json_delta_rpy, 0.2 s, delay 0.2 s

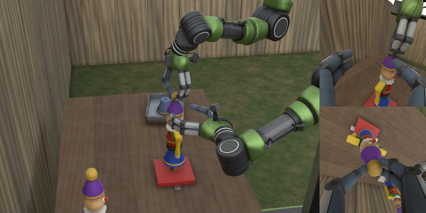R 556 0 322, 7 21 -97, -54 83 14, 18, tips 0 -16 144, 12 18 146, -12 19 147. L 550 121 327, 62 -79 0, -79 -62 0, 75, tips 0 47 145, 12 -46 147, -12 -46 147. Base. Camera 774 1148 991, -12 -84 -52, -99 14 0

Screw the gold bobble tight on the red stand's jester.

{"right": {"position": {"x": -0.9, "y": 0.6, "z": 0.1}, "rotation": {"roll": -0.1, "pitch": 0.0, "yaw": -9.4}, "grip": 0.02, "index": {"index_x": 0.0, "index_y": 1.6, "index_z": 0.5}, "middle": {"middle_x": 0.0, "middle_y": -0.8, "middle_z": -1.2}}, "left": {"position": {"x": -0.3, "y": -0.2, "z": 0.2}, "grip": 0.61}}
